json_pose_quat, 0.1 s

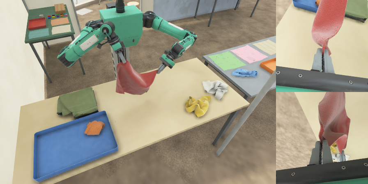R 606 -150 1260, 33 28 -90, -94 10 -32, 4. L 597 105 1092, 10 -72 -68, -99 -14 0, 3. Base. Camera 1454 -362 1870, -66 23 -72, 35 94 -2
{"right": {"position": [0.606, -0.150, 1.260], "rotation": [0.221, -0.670, 0.708, -0.015], "gripper": 0.004}, "left": {"position": [0.597, 0.105, 1.092], "rotation": [0.262, 0.693, -0.601, 0.299], "gripper": 0.003}, "base": [0.000, 0.000, 0.000]}

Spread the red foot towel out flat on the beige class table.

{"right": {"position": [0.617, -0.154, 1.243], "rotation": [0.211, -0.672, 0.710, 0.026], "gripper": 0.000}, "left": {"position": [0.611, 0.123, 1.103], "rotation": [0.236, 0.692, -0.633, 0.253], "gripper": 0.000}}
